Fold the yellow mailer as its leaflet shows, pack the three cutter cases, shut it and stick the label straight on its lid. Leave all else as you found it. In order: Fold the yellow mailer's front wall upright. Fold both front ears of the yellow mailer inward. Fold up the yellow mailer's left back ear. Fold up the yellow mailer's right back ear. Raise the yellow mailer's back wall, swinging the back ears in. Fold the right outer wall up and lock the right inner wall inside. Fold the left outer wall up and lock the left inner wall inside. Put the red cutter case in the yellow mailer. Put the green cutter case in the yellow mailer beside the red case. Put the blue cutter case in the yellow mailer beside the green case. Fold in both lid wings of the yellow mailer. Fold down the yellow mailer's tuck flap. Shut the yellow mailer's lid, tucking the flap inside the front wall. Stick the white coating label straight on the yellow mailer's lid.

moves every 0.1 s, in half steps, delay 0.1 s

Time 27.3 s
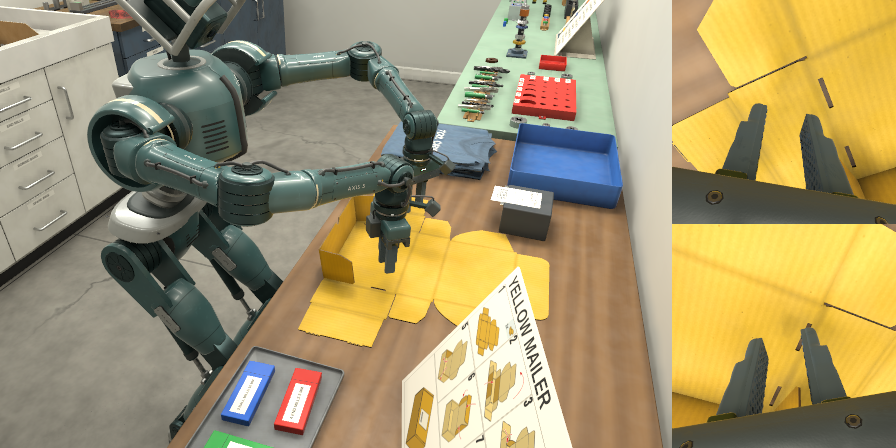C534 R531679477499600500534500406028e468612436 L552679537500600501412500452028e522608603

R558512523501410499500e538512559 L557510533500592500500
R555514523499412499500 L557510533500590500500
R551516522499420499500 L551514530501582499500
R542522516500432497500 L541522524501570499500
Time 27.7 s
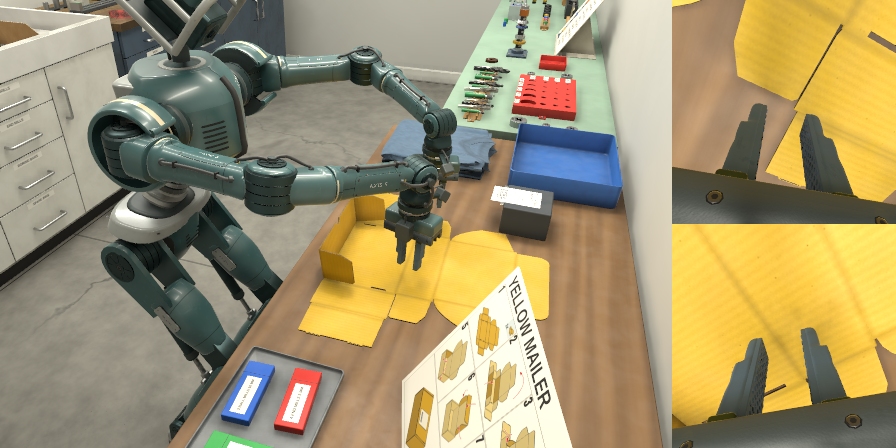C534 R544682482499600500584501446028e476615449 L564682544500600501401500517028e522611604

R526528507500460497500 L525532512501544499500
R509534502500486500500 L509540502
R500532500500498500500 L501538499
R500528500 L500530500
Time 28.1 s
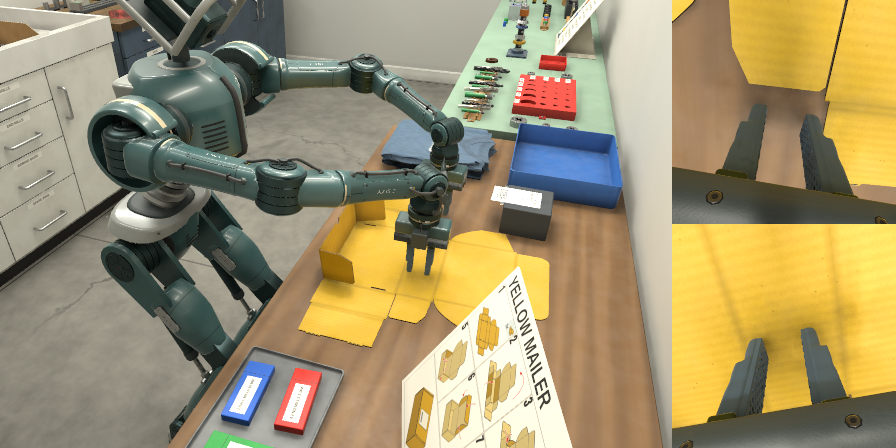C534 R548688484499600500595501468028e479620457 L569689546500600502409500542028e522616602

R501514499 L500516500e500500497
hold
hold
hold
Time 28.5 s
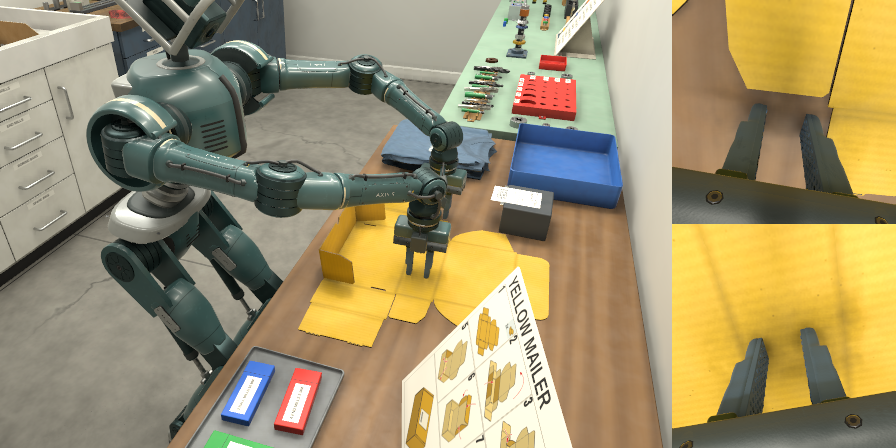C534 R548690484500600500595500468027e479622458 L569691546501600501409500542028e522616601

R500520500 L498510490
R501528499 L498508479
R500530500 L497506470
L500504470497500497500
L500502479491500486500
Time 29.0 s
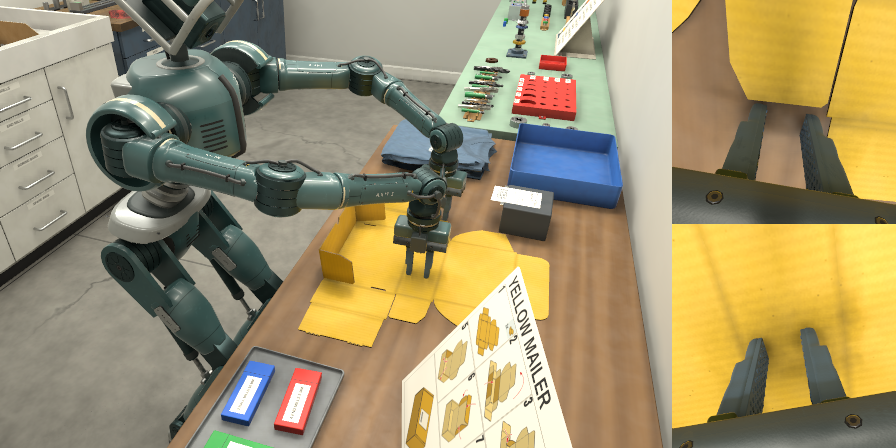C534 R548690484500600500595500468027e479622458 L568691544501600502409500542028e523617599

L499500483486498477500
R500530500 L496500480488488481500
L495500479493476496500
L493490478492476517500
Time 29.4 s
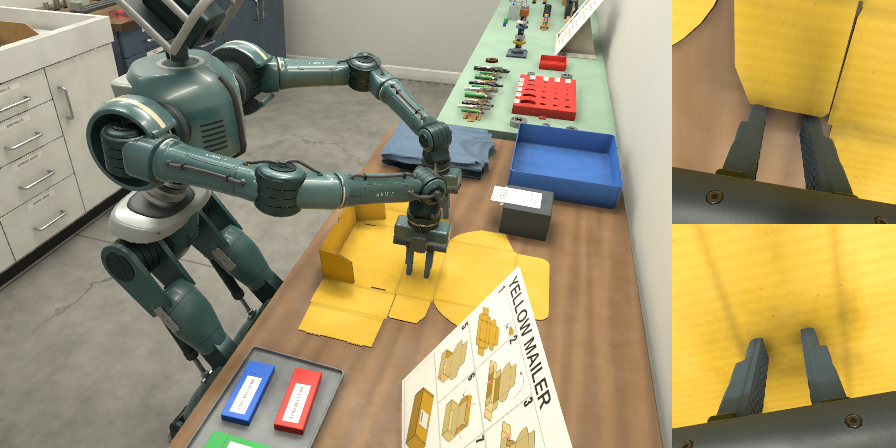C534 R548690484500600500595500468027e479622458 L568690543514599498408513538028e522615604

L493476475490484532500
L491464468484498526500
L490462458481508515500
L483466438472510510500e501492499
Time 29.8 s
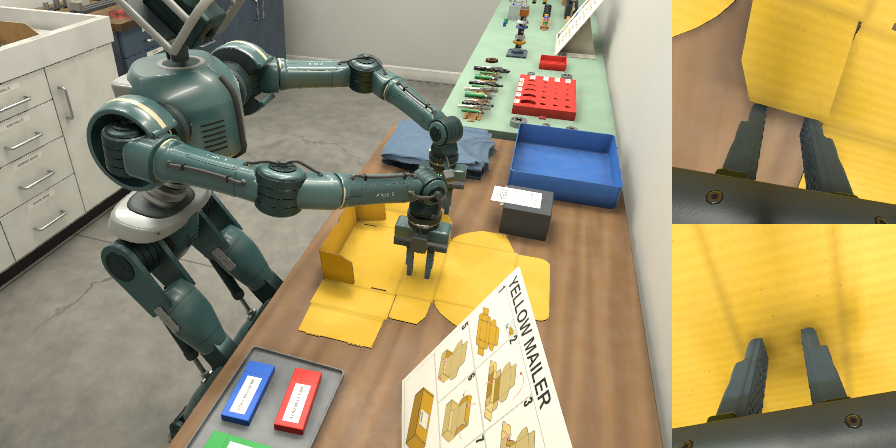C534 R548690483500600500595500468028e479622458 L568685541499600495404501527028e522616601

L477474422466508510500
L474490419472504510500
L478500426480500507500
L480512430
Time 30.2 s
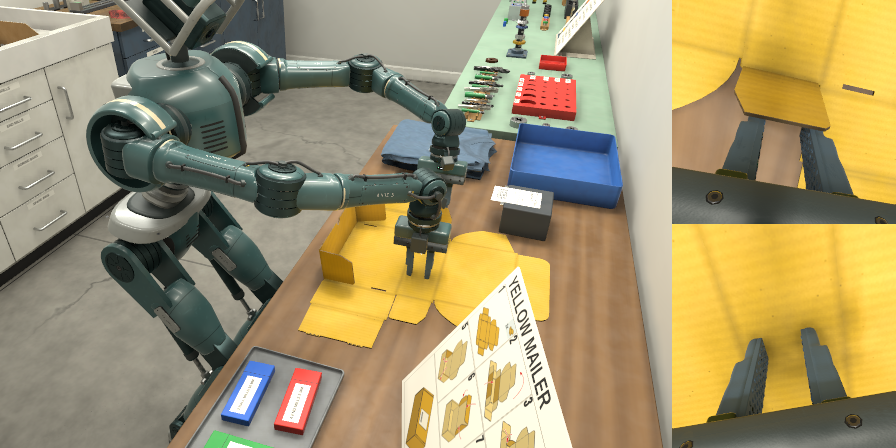C534 R548690483500600500595500468028e479622458 L563679527492597475405500532028e523616600

L482524437499500501500
L486540450504500498500
L491550462507500498500
L498536479
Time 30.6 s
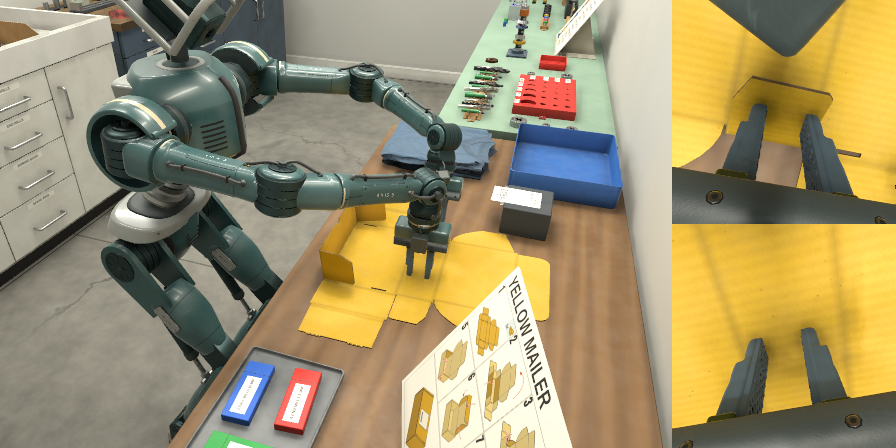C534 R548690483500600500595500468028e479622458 L558683514491596473405500532028e523619591

L501514493
hold
hold
hold
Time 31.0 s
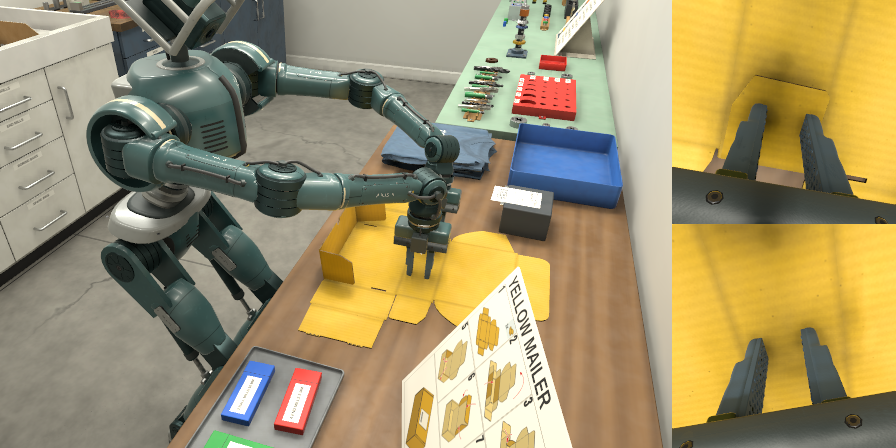C534 R548690483500600500595500468028e479622458 L558688512492596475405500532028e523621587

L503506500
L504508501
L504508501
hold
hold
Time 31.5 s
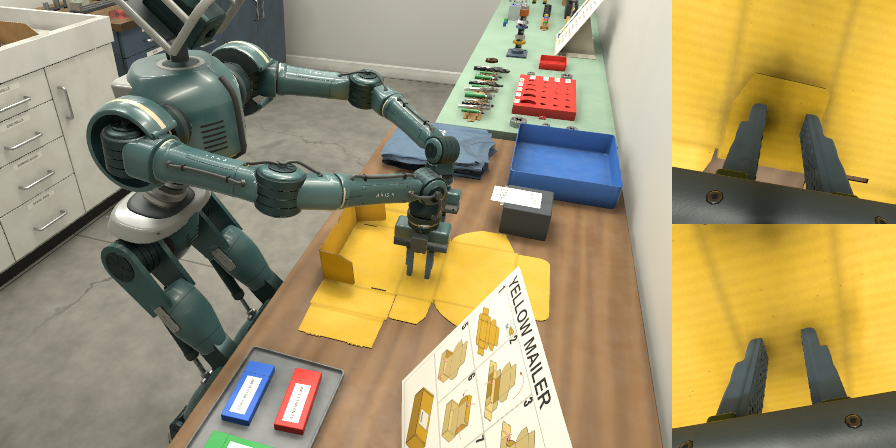C534 R548690483500600500595500468028e479622458 L558688512491596475405500532028e523622587

R490498475500498500500
R480470444500496500500e479474440
R472458409500494500500e468464422 L503504500501500499500
R464470394499492501500
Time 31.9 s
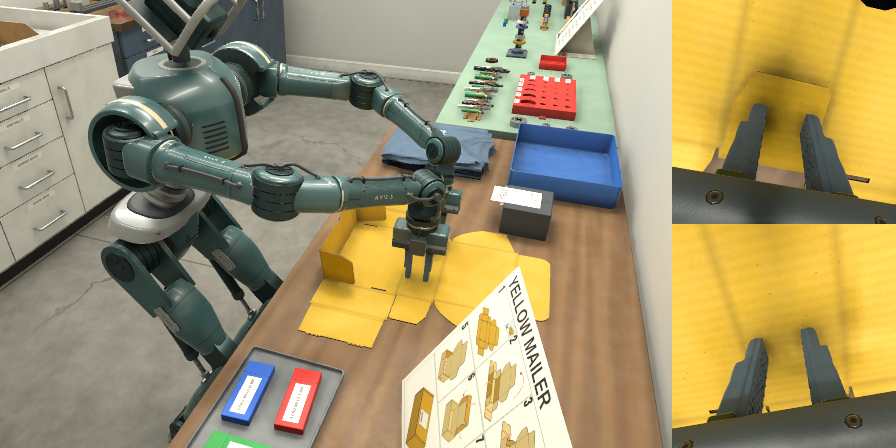C534 R546687477500600500595500470028e477620451 L558688512491596475405499532028e523621588

R462484384499492501500
R464488386500492500500
R467496397500492500500e455492443
R472510415499494501500 Le501494496
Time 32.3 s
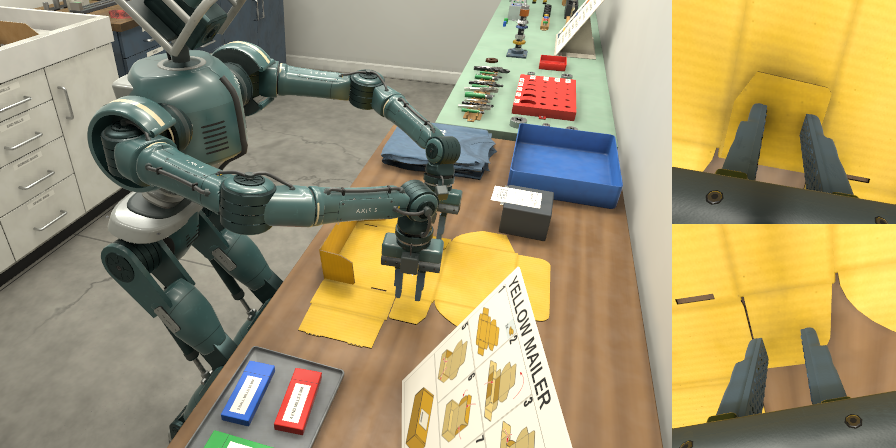C534 R538682453500600499597500476028e466616434 L558688512492597475405500532028e523621587

R484528453
R495544485
R500542500
R501530501
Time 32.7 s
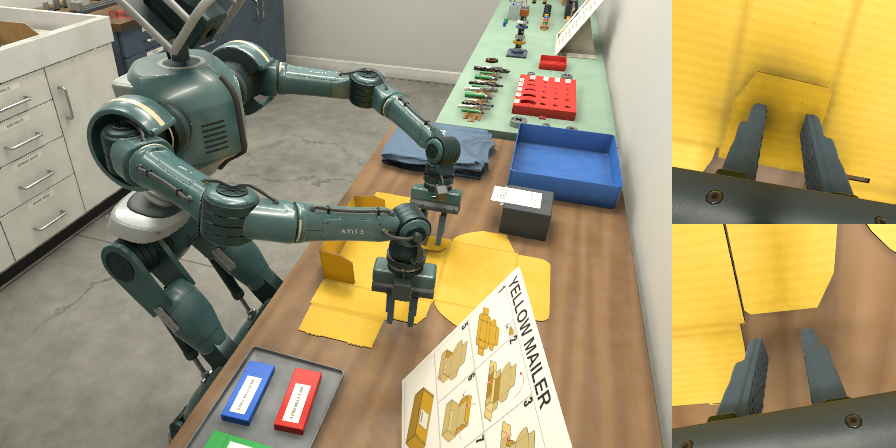C534 R534687442499600499598500478028e462618429 L558688512492597475405500532028e523620587

R500516500
R500508500
hold
hold
R506506517 L500516500
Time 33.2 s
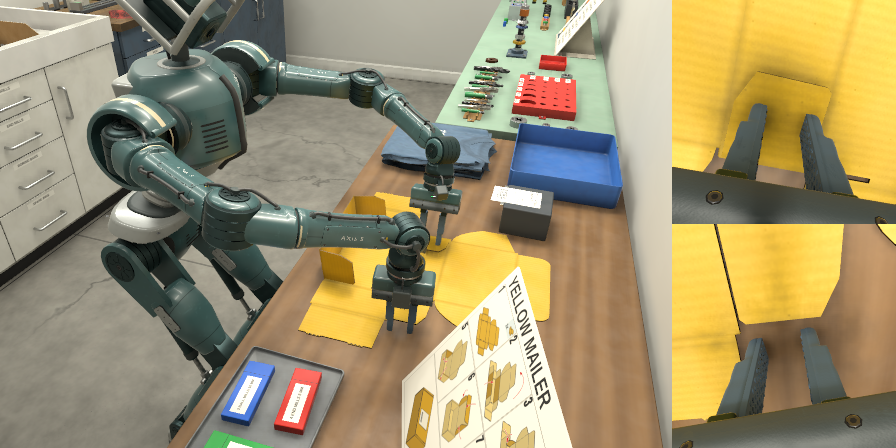C534 R534690442500600498598500478028e462619430 L558688512492597475405500532028e523620587

R513504531499500499500 L500528500
R513502531497500486500 L500530500
R508498518497502473500
R505500521500512479500
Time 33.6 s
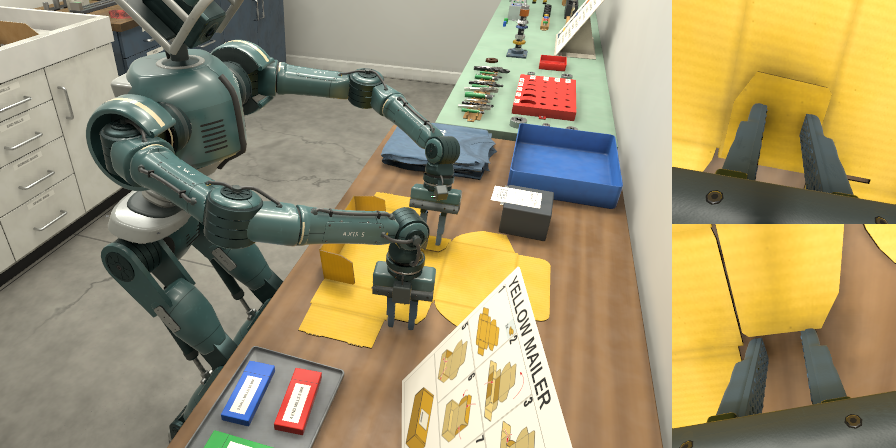C534 R535690444503600495597496477028e462619430 L558688512492597475405500532028e523621587

R505500524503522494500
R507490525515522511500
R510476528529514518500
R513464531530502511500
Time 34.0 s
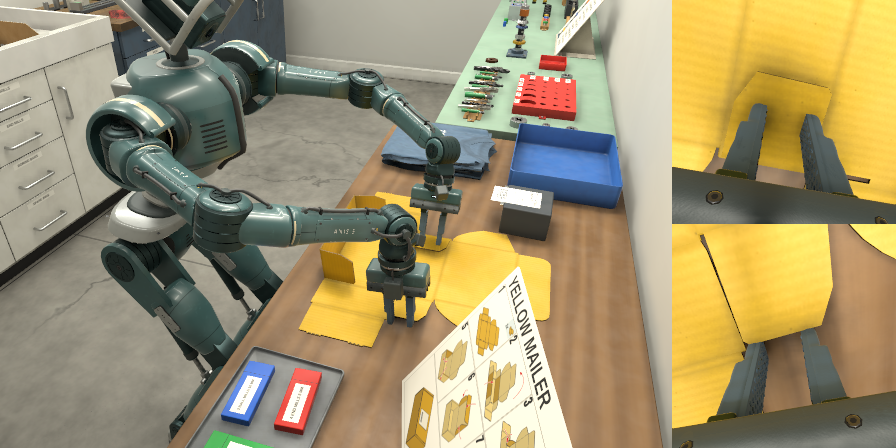C534 R535689445508600495593491464028e460619428 L559688512492597476405500532028e523621587

R516462542524492500500
R524466560527490492500e503494503
R529476578532492489500e506502505
R531494585529494492500e513510515 L497530494
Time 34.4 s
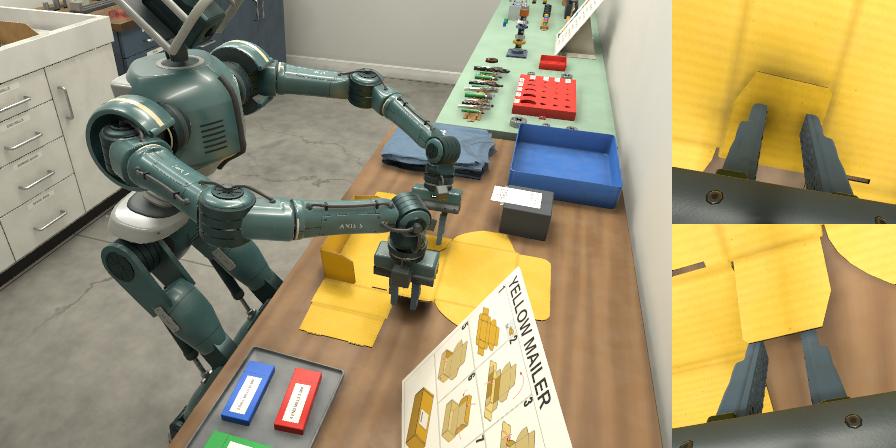C534 R537679451505599513594500466028e461617429 L559688513492597476405501532028e523621587

R527500574520498493500e514516518
R526512567e520516526
R524526560e528512534
R521542549496500502500
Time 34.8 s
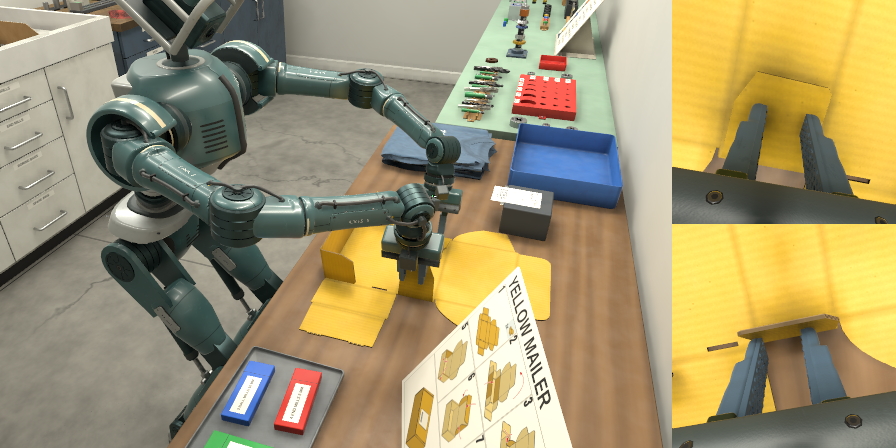C534 R543680469509596528595500468028e467621435 L559688513492597476405500532028e523621587

R516550536494500503500
R509536519496500502500
hold
hold
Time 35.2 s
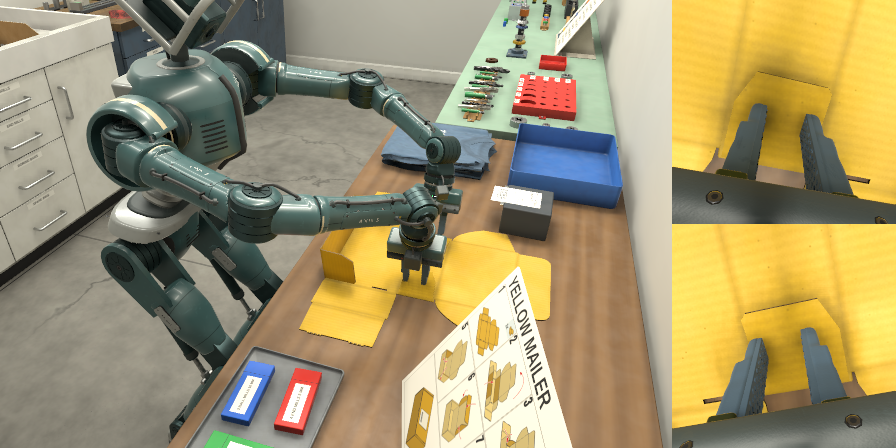C534 R545687476508597525595500468028e470623440 L559688513492597476405500532028e523621587

hold
hold
hold
R503506497
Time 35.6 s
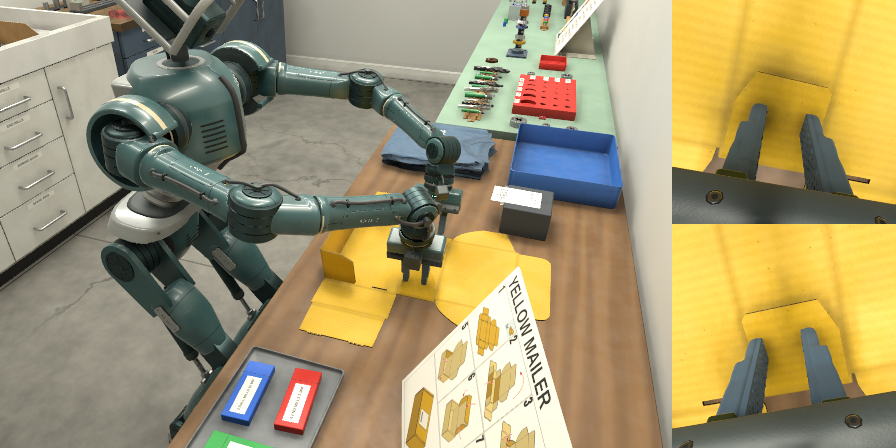C534 R545687476509597525595500468028e470623440 L559688512492597476405500532028e523621587

R504508496
hold
hold
hold
